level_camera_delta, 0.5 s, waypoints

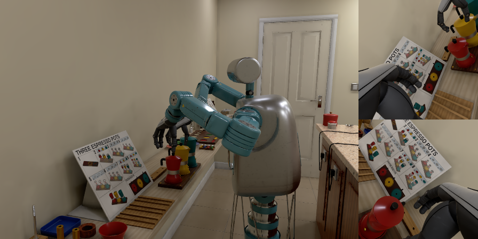R -6 349 1443, -2 100 -2, -100 -2 -6, 60, tips 15 10 125, 24 85 126, 6 85 126. L -51 289 1131, 0 100 0, 67 0 -74, 70, tips 15 -4 124, 24 -90 126, 6 -89 125. Base. Camera 551, 0 16 99, 100 0 0

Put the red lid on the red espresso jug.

R561470631502493498509t500495500i500504499m500504499 L500500500500500500499t500500500i500500500m500500500 B500500500
